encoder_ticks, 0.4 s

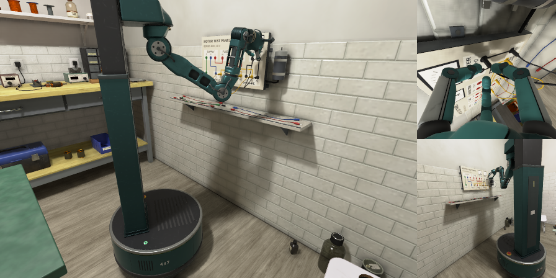R joints 12 50 120 41 -82 -160, 612 69 1131, 55 62 -57, -72 0 -70, 21, tips 0 -19 152, 16 10 152, -16 9 152. Torso joints 518. Base. Camera -40 -1054 1133, 30 88 -37, 95 -32 1
2182,2619,3418,2510,1116,226,21,0,-19,152,16,10,152,-16,9,152,518,0,0,2048

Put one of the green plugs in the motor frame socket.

2159,2664,3487,2505,959,567,21,0,-18,152,16,9,152,-16,9,152,518,0,0,2048
